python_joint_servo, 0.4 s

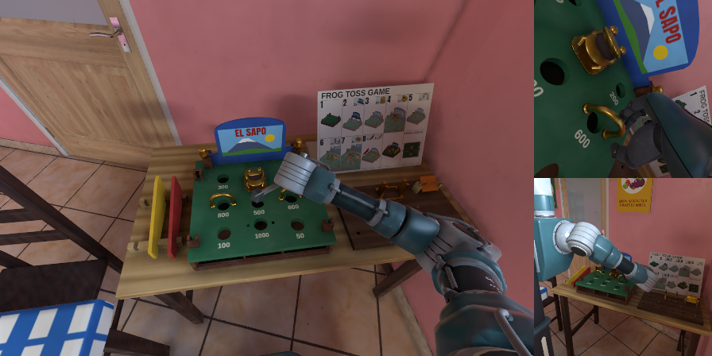R joints 41 39 -56 110 16 -91 35, 541 -171 110, 0 -43 -90, 99 14 -7, 28, tips 15 25 124, 24 68 126, 6 68 125, -10 40 63, -21 39 59. Torso joints 715. Base. Head -8 50. Camera 130 -14 672, 64 -9 -77, -14 -99 0
arm.servo_j([0.722, 0.689, -0.980, 1.921, 0.282, -1.593, 0.614])
arm.gripper.move(0.028)
arm.move_thumb(0.015, 0.025, 0.124)
arm.move_index(0.024, 0.068, 0.126)
arm.move_middle(0.006, 0.068, 0.125)
arm.move_ring(-0.010, 0.040, 0.063)
arm.move_little(-0.021, 0.039, 0.059)
torso.move(0.715)
base.move(0.000, 0.000, 0.000)
head.move(-0.139, 0.872)

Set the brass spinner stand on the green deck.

arm.servo_j([0.739, 0.777, -0.937, 1.994, 0.359, -1.547, 0.520])
arm.gripper.move(0.054)
arm.move_thumb(0.015, 0.011, 0.124)
arm.move_index(0.024, 0.083, 0.126)
arm.move_middle(0.006, 0.083, 0.125)
arm.move_ring(-0.010, 0.040, 0.066)
arm.move_little(-0.021, 0.039, 0.060)
